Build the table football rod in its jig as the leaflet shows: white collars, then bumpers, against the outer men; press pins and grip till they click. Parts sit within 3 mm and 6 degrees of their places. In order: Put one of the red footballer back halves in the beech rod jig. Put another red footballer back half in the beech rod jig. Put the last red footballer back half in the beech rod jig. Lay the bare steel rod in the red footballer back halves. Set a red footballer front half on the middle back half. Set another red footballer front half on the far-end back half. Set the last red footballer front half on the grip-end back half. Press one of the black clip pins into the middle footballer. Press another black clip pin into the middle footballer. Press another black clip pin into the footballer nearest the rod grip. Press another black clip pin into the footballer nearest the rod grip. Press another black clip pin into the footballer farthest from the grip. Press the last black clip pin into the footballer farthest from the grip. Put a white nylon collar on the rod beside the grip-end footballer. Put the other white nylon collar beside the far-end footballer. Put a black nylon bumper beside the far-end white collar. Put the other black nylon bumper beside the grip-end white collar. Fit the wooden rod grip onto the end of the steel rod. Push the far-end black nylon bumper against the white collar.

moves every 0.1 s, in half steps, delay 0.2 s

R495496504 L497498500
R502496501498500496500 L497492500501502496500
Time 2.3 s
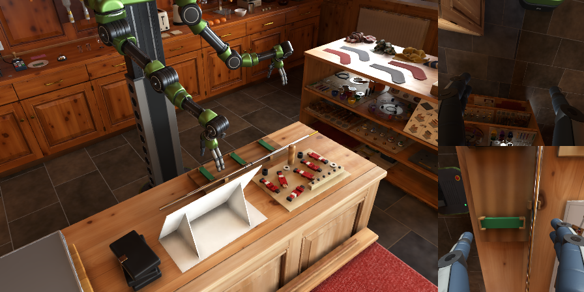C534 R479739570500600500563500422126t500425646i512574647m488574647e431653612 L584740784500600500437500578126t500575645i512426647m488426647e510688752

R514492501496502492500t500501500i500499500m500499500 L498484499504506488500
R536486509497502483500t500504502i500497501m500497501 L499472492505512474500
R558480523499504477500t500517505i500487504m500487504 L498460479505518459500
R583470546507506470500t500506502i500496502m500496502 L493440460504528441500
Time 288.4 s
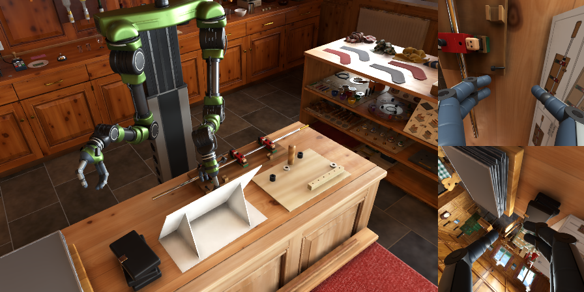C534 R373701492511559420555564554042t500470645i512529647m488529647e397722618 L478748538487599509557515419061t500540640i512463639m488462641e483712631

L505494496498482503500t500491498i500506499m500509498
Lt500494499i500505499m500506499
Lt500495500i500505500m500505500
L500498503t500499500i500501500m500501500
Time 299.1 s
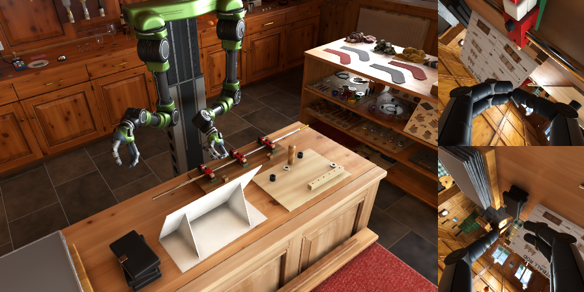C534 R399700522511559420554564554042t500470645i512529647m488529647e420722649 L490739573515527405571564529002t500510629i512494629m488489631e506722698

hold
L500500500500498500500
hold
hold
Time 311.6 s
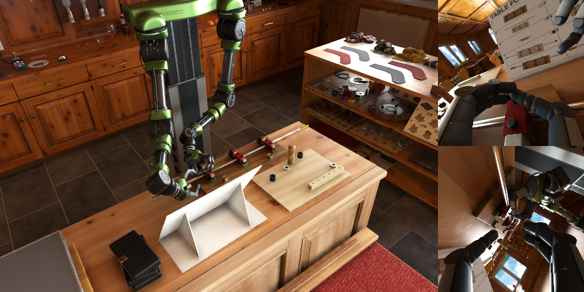C534 R462741539541533585465420549042t500470645i512529647m488529647e425704586 L477749565570511430436553444000t500507627i512499627m488489631e497719685

hold
L502504504
hold
hold
L502506504
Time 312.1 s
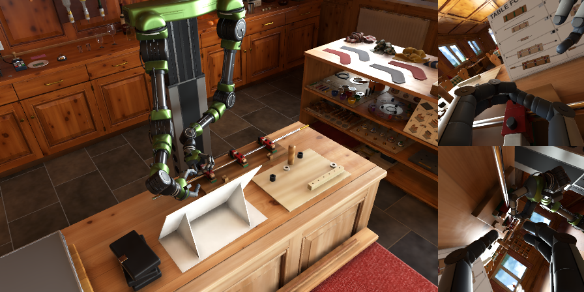C534 R462741539541533585465420549042t500470645i512529647m488529647e425704586 L477749565570511430436553444000t500507628i512499627m488489631e497719685

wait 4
Lt500492496i500504498m500517488
hold
hold
Lt500496498i500502499m500509495
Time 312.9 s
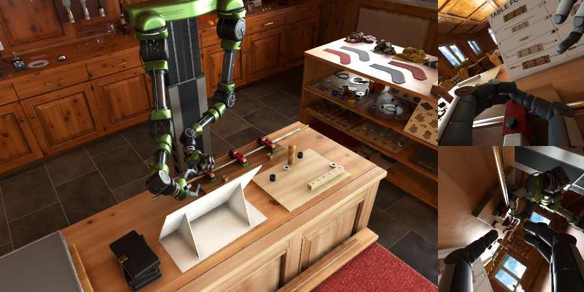C534 R462741539541533585465420549042t500470645i512529647m488529647e425704586 L477749565570511430436553444000t500507628i512499627m488489631e497719685

Lt500500499i500500499m500501500
Lt500502500i500498500m500499500
Lt500503500i500497500m500498500
Lt500502500
hold
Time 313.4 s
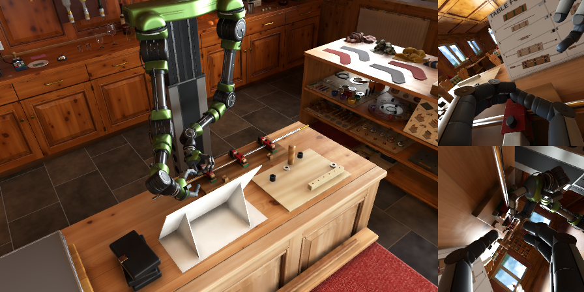C534 R462741539541533585465420549042t500470645i512529647m488529647e425704586 L477750565570511430436553444000t500508628i512498627m488487632e497719685

Lt500509501i500489501m500493499
Lt500516501i500485502m500491499
R500498503 Lt500517501i500486502m500494499
Lt500514501i500491502
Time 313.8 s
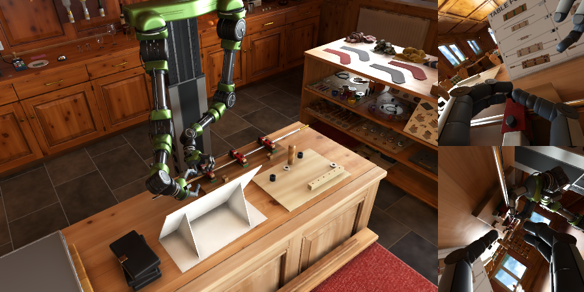C534 R462741539541533585465420549042t500470645i512529647m488529647e425704586 L477750565570512430436552444008t500512628i512491628m488483631e497719685

L502504501t500510502
hold
hold
hold
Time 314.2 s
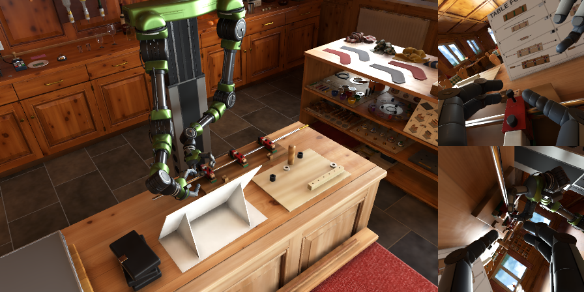C534 R462741539541533585465420549042t500470645i512529647m488529647e425704586 L477749566570512429435552444029t500525628i512480630m488479631e497719685

R494498495494504501500 Lt500504502
R487496488486510502500 Lt500503503
R472492474472518504500
R456488462458526506500 Lt500502503
R433480446443536510500 Lt500502502
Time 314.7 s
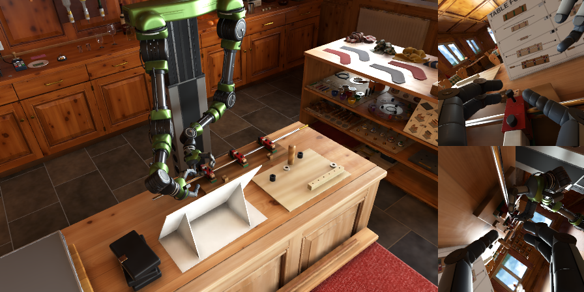C534 R461741538543536583466421551042t500470645i512529647m488529647e424704587 L477749566570512429435552445029t500525629i512480630m488479631e497719685

R411472432433548513500 Lt500501502
R390462424429554515500 Lt500501501
R377452421430558518500 L503502502
R368444422434558518500 L498494509t500501501
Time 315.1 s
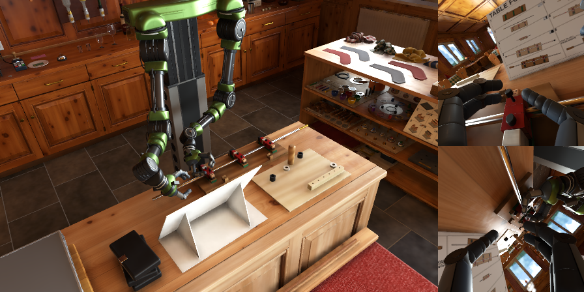C534 R452739529554558561481438576042t500470645i512529647m488529647e420709594 L477750566570512429435552445028t500524630i512480630m488479631e497719685

R365438427437556518500 L491484516502496501500t500497500i500502501m500503500
R363432433441554519500 L486474519508490516500t500495498i500502500m500503499
R360426441444552518500 L483466520517484535500t500490494i500506497m500506497
R359420448446548520500 L486464515527478557500t500486492i500510496m500510496
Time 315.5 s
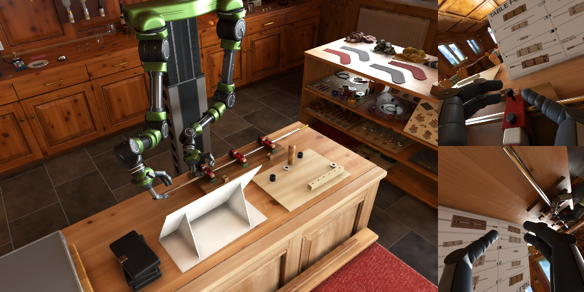C534 R432732515560579516514471595042t500470645i512529647m488529647e414714602 L476749566570513430435552444027t500524631i512480630m488480631e497720686

R361418456450546520500 L492466511538474573500t500499500i500501500m500501500
R364414462452544522500 L496468505547476582500t500505503i500497502m500497502
R365410467452542522500 L502470501553482584500t500507505
R365406474453540523500 L506474499555488583500
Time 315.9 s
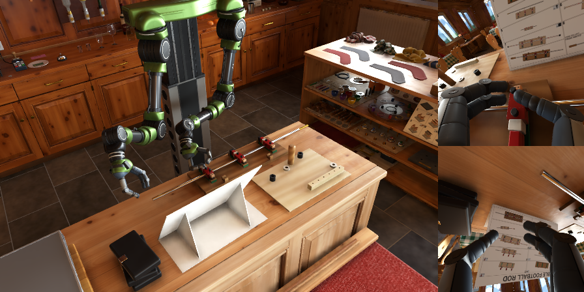C534 R409720504550583475541502591042t500470645i512529647m488529647e410715607 L474745569571539441429542443008t500512625i512487628m488487628e496719684

R364402482455538524500 L510476497558496583500t500501501
R367398488457538525500 L511480496559502578500
R369394495457536525500 L512484497556508572500
R373392500457536525500 L511488498549512561500
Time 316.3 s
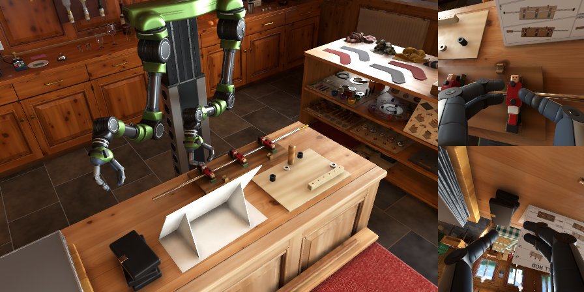C534 R386705498531577445559530575042t500470645i512529647m488529647e406715609 L475742569546581465419523446020t500519630i512483630m488483630e497716674

R375390507458534526500 L512492501541514553500
R380390514461532526500 L509498502530512537500
R387392518463530527500 L506504502519508524500
R402404522468526523500 L503508502512504514500
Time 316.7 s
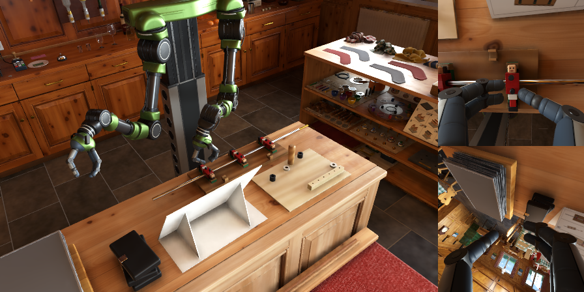C534 R365688497508565424566554553042t500470645i512529647m488529647e403715609 L476741569512599490411506455020t500519630i512483630m488483630e502712663

R417416521473522523500 L500508503507502508500
R439432519480516517500
R454448515485514514500
R473468513
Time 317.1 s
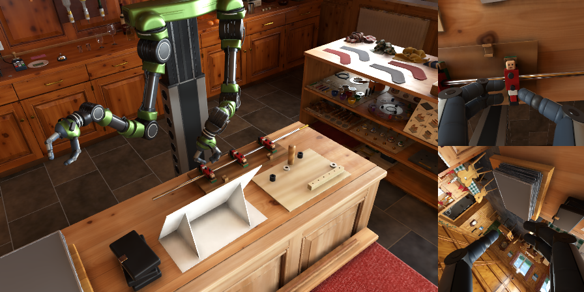C534 R348672499488549414564570532042t500470645i512529647m488529647e399714608 L476742569501600499409501458020t500519630i512483630m488483630e504710659

R487484508494504505500
hold
R499496504
hold
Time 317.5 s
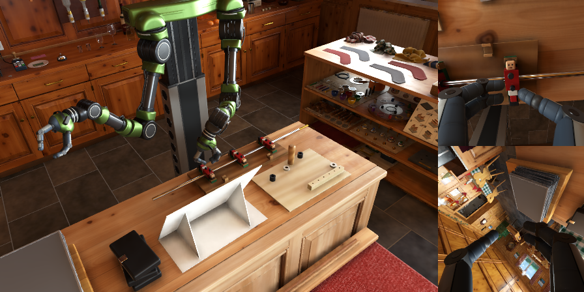C534 R342666500481543412561576523042t500470645i512529647m488529647e398713608 L476742569500600500409500458020t500519630i512483630m488483630e504710659

hold
L507508500502500501500t500499499
L514518498t500498499i500501500m500501500
L521526495t500495500i500504500m500504500
L522526494
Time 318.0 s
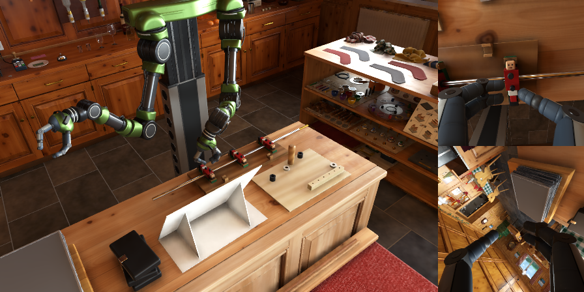C534 R341665500480542411560577523042t500470645i512529647m488529647e398713608 L476743569500600500409500458019t500519629i512483630m488483630e504710659

L515522496t500496501i500504501m500504501
L508516499t500495500i500504500m500504500
L504510501t500495500i500505500m500505500
L502506501t500495500i500505500m500505500
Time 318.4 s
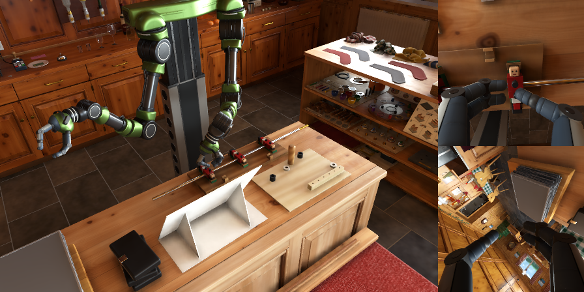C534 R341665500480542411560577523042t500470645i512529647m488529647e398713608 L479747568500600501409500458011t500514629i512486630m488486630e505710659

Lt500495500i500505500m500505500
L500502503t500496500i500505500m500505500
L500504503t500499500i500501500m500501500
L499508504t500498499i500502499m500502499
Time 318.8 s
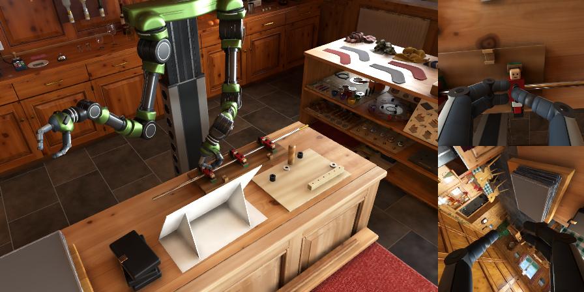C534 R341665500480542411560577523042t500470645i512529647m488529647e398713608 L479748567500600501409500458000t500508630i512492631m488492631e505710659

L499510504t500498499
L499510504
L499510504
hold
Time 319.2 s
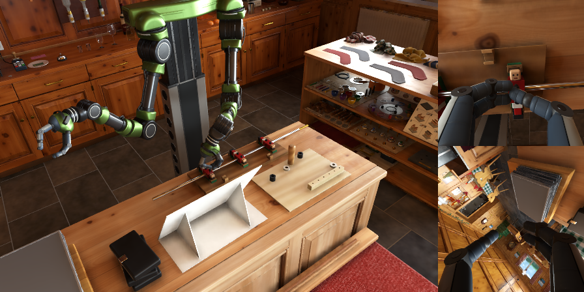C534 R341665500480542411560577523042t500470645i512529647m488529647e398713608 L479750567500600501409500458000t500505629i512494630m488494630e505710659

L500508503
hold
L500504503
hold
